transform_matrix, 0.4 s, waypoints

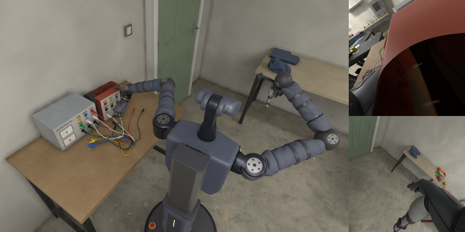R 505 -186 397, 0 0 -100, 100 0 0, 96, tips 15 -12 123, 21 106 124, 4 106 125, -13 107 122, -28 104 102. L 236 701 33, -1 16 -99, 100 4 0, 0, tips 15 -39 105, 19 -53 108, 6 -45 63, -10 -43 56, -22 -41 51. Base. Camera -583 -149 1107, 66 32 -68, 49 -87 7
right matrix: 0.000 1.000 -0.001 0.505 1.000 0.000 0.001 -0.186 0.001 -0.001 -1.000 0.397; gripper: 0.096; thumb: 0.015 -0.012 0.123; index: 0.021 0.106 0.124; middle: 0.004 0.106 0.125; ring: -0.013 0.107 0.122; little: -0.028 0.104 0.102
left matrix: -0.035 0.999 -0.010 0.236 0.986 0.036 0.165 0.701 0.165 -0.004 -0.986 0.033; gripper: 0.000; thumb: 0.015 -0.039 0.105; index: 0.019 -0.053 0.108; middle: 0.006 -0.045 0.063; ring: -0.010 -0.043 0.056; little: -0.022 -0.041 0.051
base: 0.000 0.000 0.000

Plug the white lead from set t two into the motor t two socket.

right matrix: 0.000 1.000 -0.001 0.506 1.000 0.000 0.000 -0.186 0.000 -0.001 -1.000 0.397
left matrix: -0.034 0.999 -0.011 0.242 0.986 0.035 0.164 0.714 0.165 -0.005 -0.986 0.036; thumb: 0.022 -0.064 0.085; index: 0.025 -0.028 0.086; middle: 0.006 -0.044 0.063; little: -0.021 -0.041 0.052
base: 0.000 0.000 -0.001
